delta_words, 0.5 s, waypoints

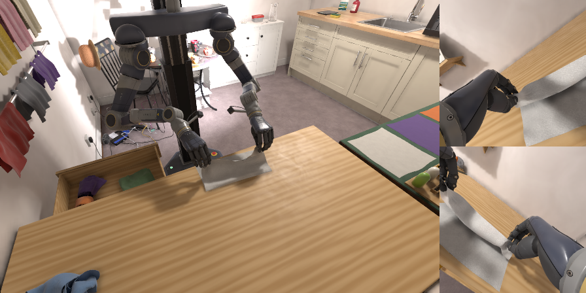R -71 597 568, 32 88 -35, 50 -47 -73, 0, tips 16 43 122, 21 56 125, 4 54 124, -13 51 122, -28 53 109. L 154 597 638, 8 88 -47, -28 47 84, 0, tips 14 -43 123, 21 -55 125, 4 -54 124, -13 -50 122, -28 -52 110. Base. Camera 1449, -2 67 74, 100 3 0

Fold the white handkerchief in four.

R left 12 down 33 away 32 tipnear 2 cw 6 tipleft 2 open 1t500505498i499495499m500500499r500500500l500500500 L left 12 down 33 away 32 tipright 2t502494498i499505498m500501500l500500500 B500500500
